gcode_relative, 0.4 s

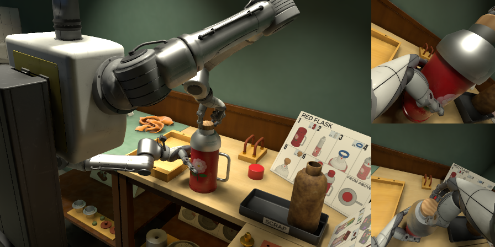R 548 -84 280, 7 23 -97, 96 -27 1, 49, tips 13 17 134, 27 84 136, 6 81 135, -11 46 60. L 549 -73 101, 19 -92 -34, -98 -20 0, 104, tips 9 11 132, 25 -111 134, 7 -111 136, -11 -109 132. Base. Camera -387 -760 752, 71 59 -38, 65 -76 3

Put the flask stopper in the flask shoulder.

T1 G91 G1 X6.2 Y-7.4 Z30.7 A0.3 B0.0 C0.4 S70.2
T1 M100 (thumb) -1.6 -10.4 0.0
T1 M100 (index) -1.1 13.2 -0.1
T1 M100 (middle) 0.9 15.2 1.0
T1 M100 (ring) 0.0 0.1 6.3
T2 G91 G1 X0.0 Y0.0 Z0.0 A0.0 B0.0 C0.0 S90.8
